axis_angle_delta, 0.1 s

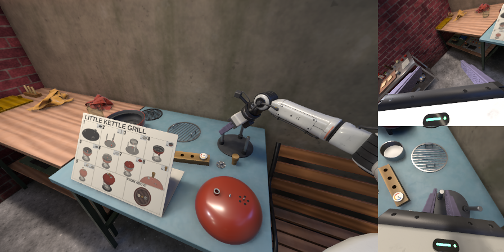R 609 -467 93, 56 13 -81, 22 -97 0, 26. L 189 527 435, 80 33 -50, 15 -92 -37, 128. Base. Head -27 34. Camera 150 -40 526, 74 -38 -56, -45 -89 0

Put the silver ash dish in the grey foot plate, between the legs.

right position: -1.2 1.1 3.1; rotation: 0.41 -0.90 -0.15 3.2; gripper: 6.6
left position: -0.1 0.0 0.0
base: 0.0 0.0 0.0
